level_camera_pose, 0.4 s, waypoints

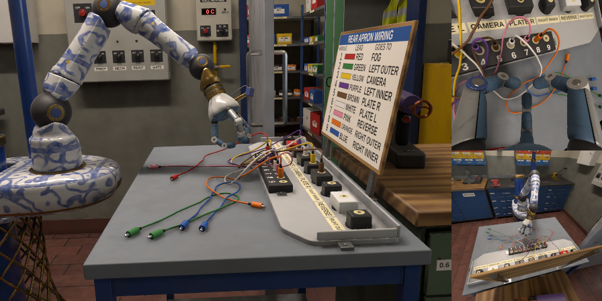R 33 244 1143, 41 82 -39, -66 -3 -75, 24, tips 0 -20 133, 17 10 132, -17 10 133. Base. Camera 1203, -1 22 97, 100 3 0
R508561536541582461434497425024t500500500i500500500m500500500 B500500500

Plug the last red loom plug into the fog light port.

R492557540536587466458482411024m499500500
